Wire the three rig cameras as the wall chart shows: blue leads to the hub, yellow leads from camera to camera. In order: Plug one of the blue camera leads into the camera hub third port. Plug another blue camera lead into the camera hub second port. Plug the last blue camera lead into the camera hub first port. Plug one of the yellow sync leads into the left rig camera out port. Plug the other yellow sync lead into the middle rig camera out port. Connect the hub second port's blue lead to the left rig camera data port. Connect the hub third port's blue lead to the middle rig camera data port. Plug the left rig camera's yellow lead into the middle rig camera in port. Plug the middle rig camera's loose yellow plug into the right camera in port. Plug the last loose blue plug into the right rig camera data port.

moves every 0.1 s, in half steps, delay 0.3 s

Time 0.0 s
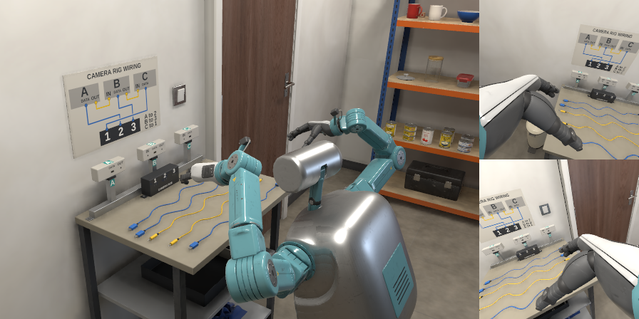C523 R558649638423557473467500595096t515488623i521606624m504606625e652670655 L482643542502564577600501497096t515512623i521394624m504394625e512649441

hold
R500498500 L500498500
R502492499e505492497 L502492499e505490497
R502484499e508482494 L502482499e509480496
R502474499e511472491 L503474497e514470496
R502470499e513464489 L502470499e516464496
R502462499e516456486 L502462499e518456495
R502454499501500502500e519450483 L502456499501500502500e518450497
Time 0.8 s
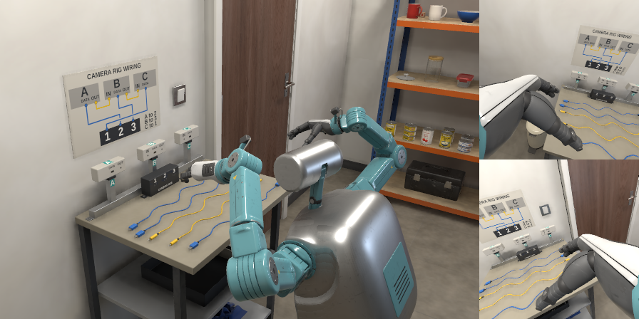C523 R558647638422557473467500595096t515488623i521606624m504606625e652668654 L482641542502564577600502497096t515512623i521394624m504394625e513647441

R502450499e521442479 L502450499e519444497
R501450498e521440479 L501450498e519442497
R500452500e518440482 L500452500e517442499
R500454500e515444483 L500454500e515444498
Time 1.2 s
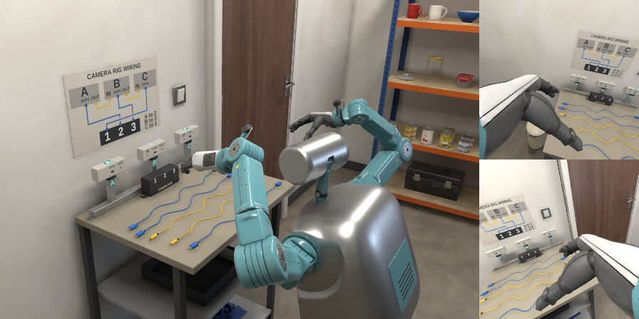C523 R559639638422557474467499595096t515488623i521606624m504606625e656659651 L483633542501564577600502497096t515512623i521394624m504394625e517638440

R500456500e515446485 L500456500e513446497
R500456500e515446485 L500456500e513446497
R502456501e515446485 L500456500e513446497
R502456501e515444485 L500456500e513446497
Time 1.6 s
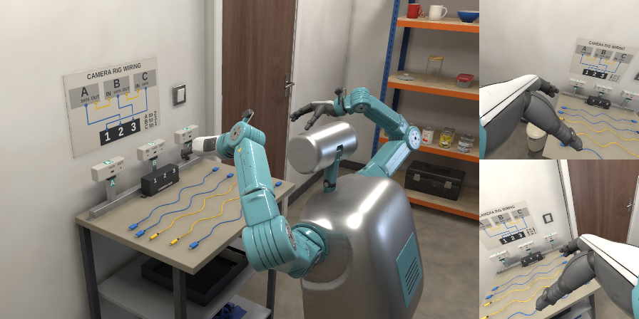C523 R559629638422557474467499595096t515488623i521606624m504606625e660646647 L483622542501564577600502497096t515512623i521394624m504394625e521626439

R500454500e515442485 L500454500e513446497
R500456500e512444487 L500456500e513446497
R500456500e512444487 L500456500e513446499
R500458500e512446487 L500458500e513448499
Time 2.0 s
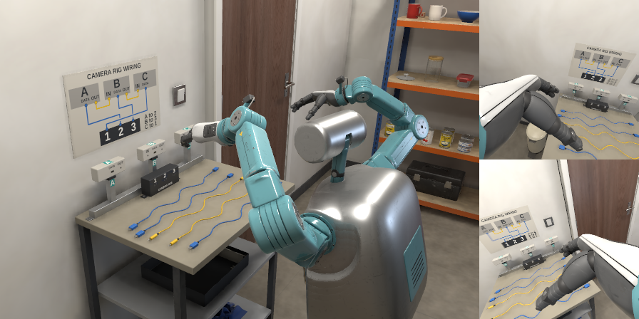C523 R559619638422557474467499595096t515488623i521606624m504606625e663634644 L483613542501564577600502496096t515512623i521394624m504394625e524615439

R500458500e510446488 L500458500e511450499
R500456500e510446488 L500456500e510450501
R500456500e510446488 L500456500e510450501
R500458500e510446488 L500458500e508450500
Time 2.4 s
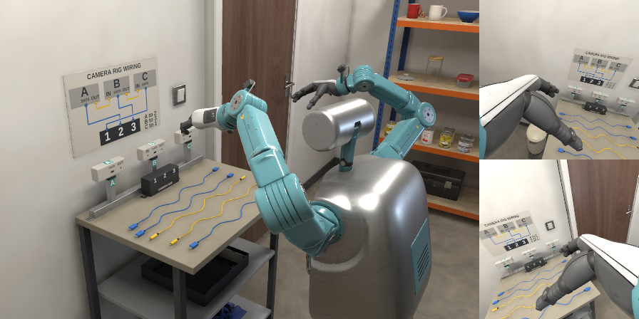C523 R559610638422557474467499595096t515488623i521606624m504606625e666622641 L483603542501564577600502497096t515512623i521394624m504394625e526603439

R500460500e509446490 L498460499e509450498
R499458502e509444490 L498456499e508448500
R499454502e507442490 L500456500e510446501
R500452500e507442490 L499454502e508446502
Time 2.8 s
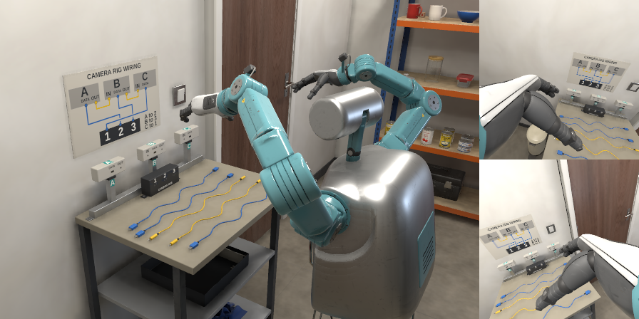C523 R559601638422557474467499595096t515488623i521606624m504606625e667611638 L483595542501564577600502497096t515512623i521394624m504394625e528593439

R498454499e505442489 L499454502e508448502
R498460499e507446491 L498458499e506450502
R499456502e505446491 L498458499e508450500
R499456502e505446491 L500456500e508450502
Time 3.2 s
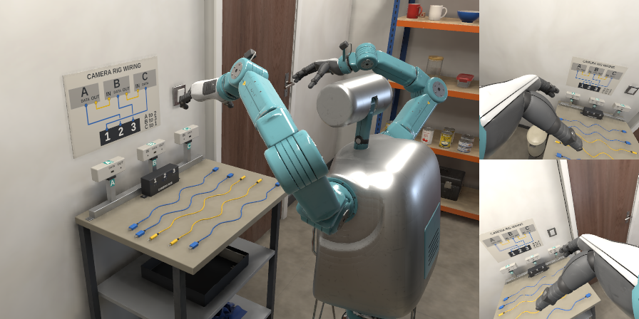C523 R559592638422557474467499595096t515488623i521606624m504606625e669599636 L483585542501564577600502496096t515512623i521394624m504394625e530582439

R500458500e505446491 L500458500e506452502
R500458500e504446493 L498458501e504452501
R500456500e504446493 L498458501e503450503
R498456501e502446492 L500456500e506450502
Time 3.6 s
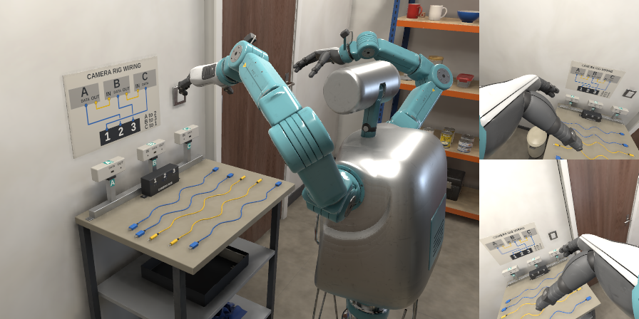C523 R559582638422557474467499595096t515488623i521606624m504606625e670588634 L483576542501564577600502497096t515512623i521394624m504394625e531571439

R498458501e502448494 L500456500499500498500e506452502
R499458502e502448494 L498458499e503452503
R500458500500500500500e502448494 L498460501e504452501
R500462500e501450496 L499462502e504454499
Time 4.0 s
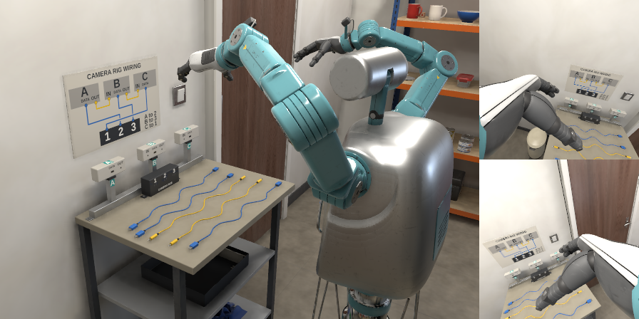C523 R559573638422557474467499595096t515488623i521606624m504606625e671576633 L483567542501564577600502496096t515512623i521394624m504394625e532561439

R500470500e502456499 L499470502e502458499
R498478501e501466498 L499478502e501468498
R498484501498500499500e498478499 L498486501e500482500
Re498490499 L498492499e500492500
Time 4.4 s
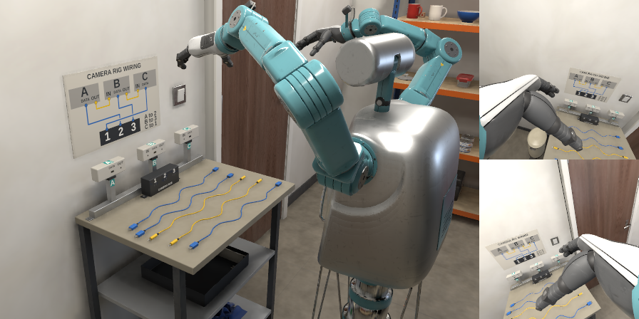C523 R558565638422557474467499595096t515488623i521606624m504606625e672566632 L482559542502564577600501496096t515512623i521394624m504394625e533551440

Le500498500
hold
L500498500
hold
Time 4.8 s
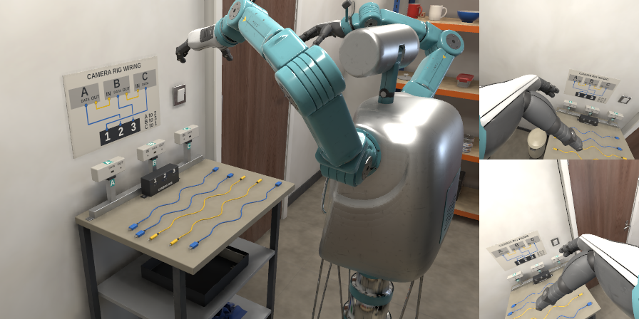C523 R558562638422557473467500595096t515488623i521606624m504606625e672561631 L482556542502564577600501496096t515512623i521394624m504394625e533546439

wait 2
Ri499500500m500492500
Ri497500500m500470494
Ri495500500m501448474
Ri495500500m502450454
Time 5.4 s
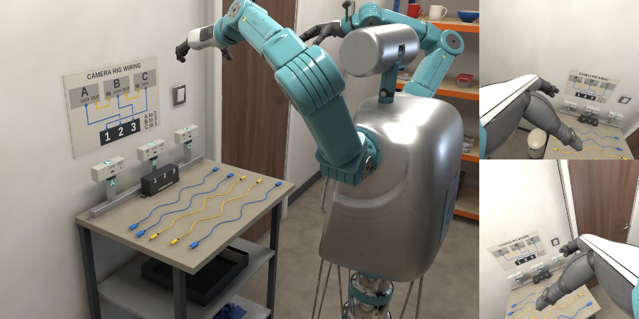C523 R558562638422557473467500595096t515488623i521606624m504606625e672561631 L482555542502564577600501496096t515512623i521394624m504394625e533546439

Rm502472458
Rm501491477
Rm500499492
hold
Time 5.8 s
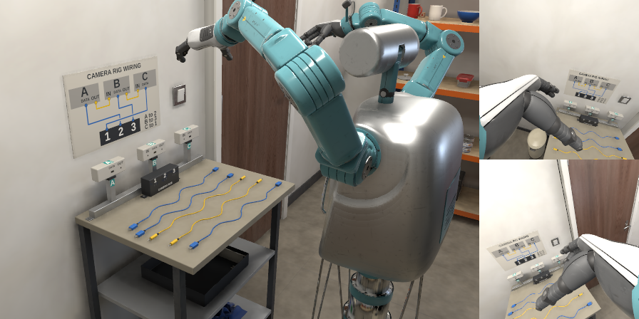C523 R558562638422557473467500595073t515488623i516605624m505547589e672561631 L482555542502564577600501496096t515512623i521394624m504394625e533546439

Rm500500499
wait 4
B502501502
B508506510
B517513522
R492500500501500498500 B527521534
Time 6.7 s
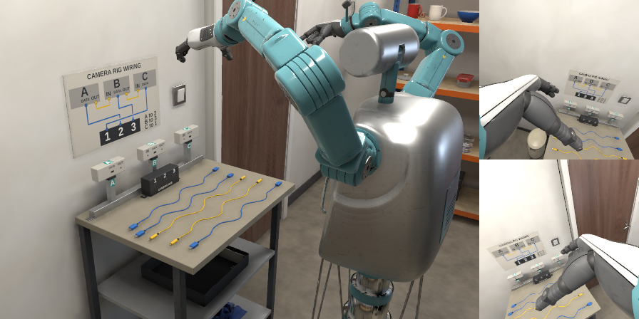C523 R558562638422557473467500595072t515488623i515605624m506544574e672561631 L482555542502564577600501496096t515512623i521394624m504394625e533546439

B536527544
B543532552
B547537559
B549540563
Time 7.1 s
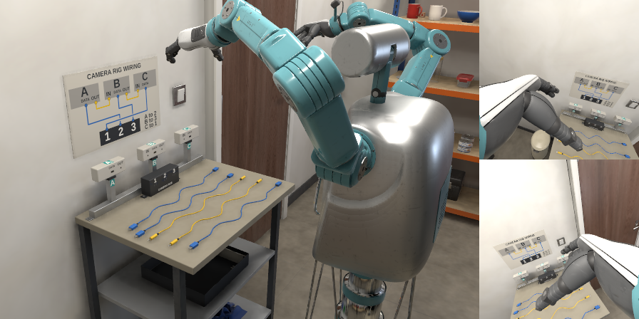C523 R544561635424557469462500592072t515488623i515605624m506544574e657561635 L474555534497564577600502503096t515512623i521394624m504394625e530546435

B550540565
R499500496 B550540564
B548538560
B543534555
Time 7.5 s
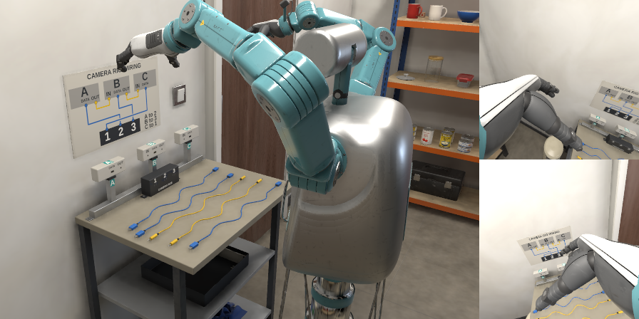C523 R500562620431557456446500584072t515488623i515605624m506544574e613560639 L448555509484564575598501520096t515512623i521394624m504394625e522546420

B537529547
B530523538
B521516527
B511508515
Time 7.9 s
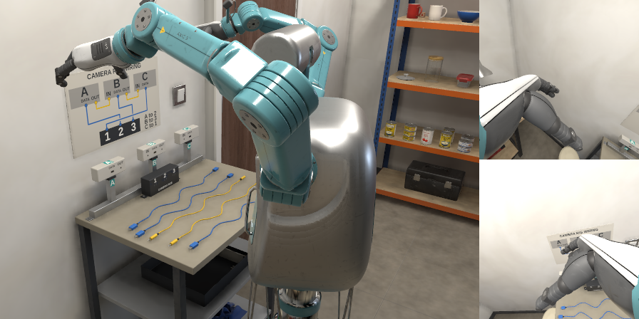C523 R458562595440558444432500573072t515488623i515605624m506544574e565560635 L427555476471564571593501537096t515512623i521394624m504394625e516546403

hold
hold
hold
hold
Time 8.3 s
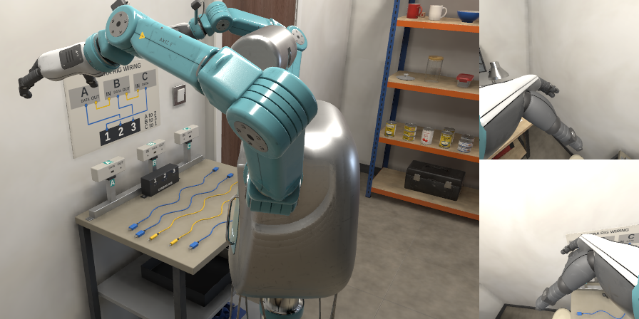C523 R440562580445558439426500567072t515488623i515605624m506544574e544560630 L420556459465564568589501545096t515512623i521394624m504394625e515546395

hold
hold
hold
hold
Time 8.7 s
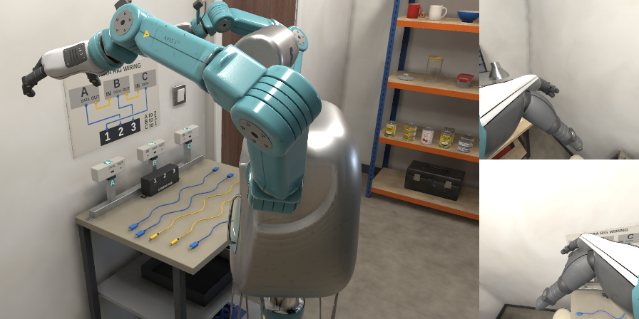C523 R441562581445557439426500567072t515488623i515605624m506544574e544561630 L421555460464564568589501545096t515512623i521394624m504394625e515546395

hold
hold
hold
hold
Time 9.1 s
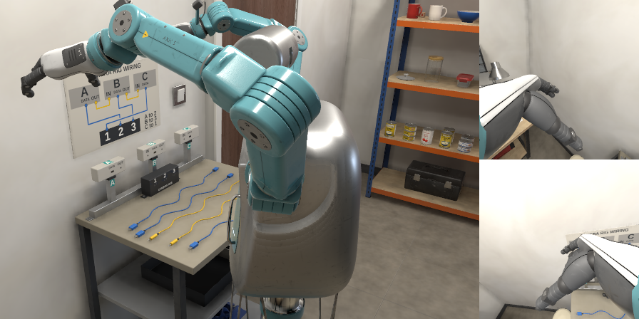C523 R441562581445557439426500567072t515488623i515605624m506544574e544561630 L421555460464564568589501545096t515512623i521394624m504394625e515546395

R497522503t500503501i500491502
R492546508502498499500t500509502i500486502
R485574515505494497500t500511501i500484501
R481592522505494495500t500511500i500489500
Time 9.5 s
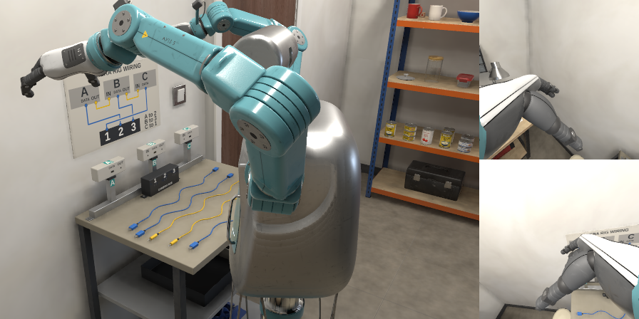C523 R441562581445557439426500567072t515488623i515605624m506544574e544561630 L421555460464564568589501545096t515512623i521394624m504394625e515546395

R481602522505494495500t500510500i500489500
R481604522507494496500t500511500i500489500
R481604522507494496500t500512500i500489500
R482604520507494496500t500510500i500488500e484560518
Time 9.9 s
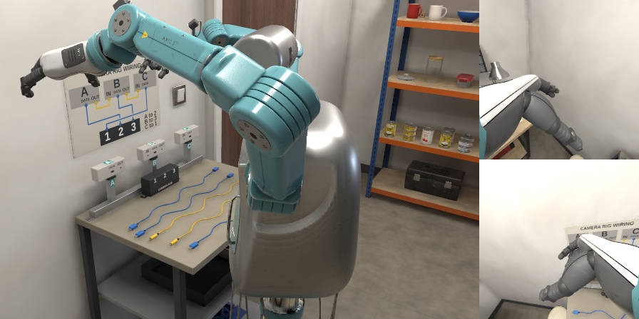C523 R438578585449560439423500564049t515501624i515587626m506544574e542568635 L421555460465564568589501545096t515512623i521394624m504394625e515546395

R482604520505494495500t500510500i500494500e493542510
R482604520505496495500t500509500i500494500e496522505
R481604522507496496500t500510500
R481606522507494496500t500502499i500493499
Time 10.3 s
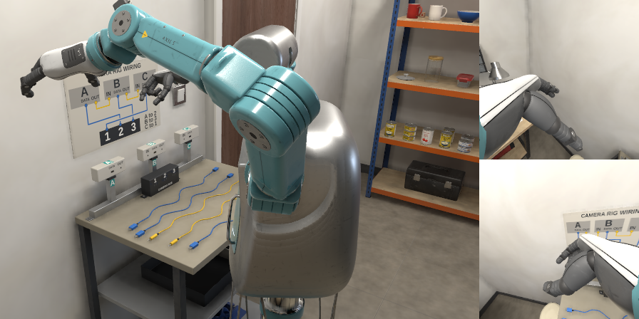C523 R434600589453565440420499560029t515514625i515572626m506544574e538583640 L421555460465564568589501545096t515512623i521394624m504394625e515546395

R481604522505494495500t501512497i502485496m500500498
R481604522505494495500t500501500i500500499m500500501
R481604522507496496500t500508499i500496499m500500499
R480604519507496496500t499498501i498508502m500500501
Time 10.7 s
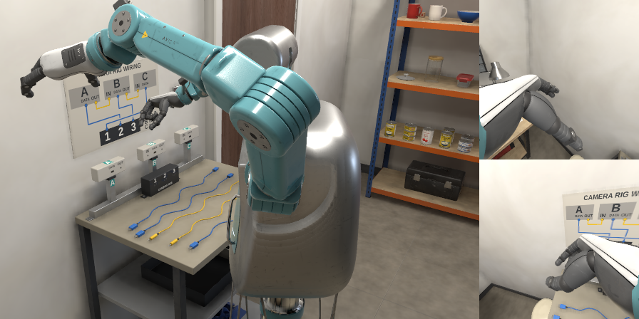C523 R430622593458569441418499557017t515523624i515566625m506544574e536588642 L421555460464564568589501545096t515512623i521394624m504394625e515546395

R480604519507494496500
R481604522507494496500
R481604522505494495500i500502500
R482604520505496495500t500499500
